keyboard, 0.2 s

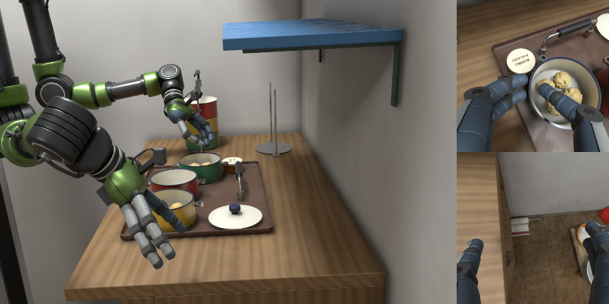R -110 348 630, 57 79 -20, -6 -21 -98, 126, tips 0 -75 146, 12 74 147, -12 74 147. L -89 372 1239, 60 72 -35, -50 0 -87, 14, tips 0 16 146, 12 -15 147, -12 -15 147. Base. Camera 467, -2 31 95, 100 5 0

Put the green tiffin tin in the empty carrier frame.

L> d1 f22
